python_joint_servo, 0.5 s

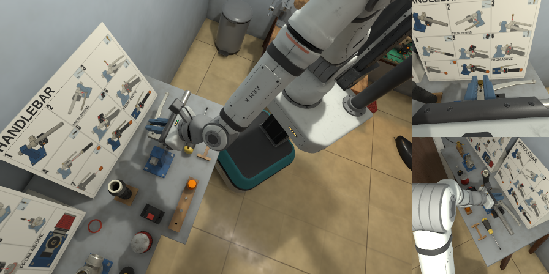R joints -7 30 122 -99 46 -35, 610 -96 160, 51 -66 -56, -79 -62 2, 11. Torso joints 497. Camera 685 174 745, -30 -26 -92, -85 52 13
arm.servo_j([-0.115, 0.524, 2.130, -1.731, 0.804, -0.610])
arm.gripper.move(0.011)
torso.move(0.497)

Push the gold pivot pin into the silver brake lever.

arm.servo_j([-0.117, 0.534, 2.130, -1.734, 0.806, -0.597])
arm.gripper.move(0.000)
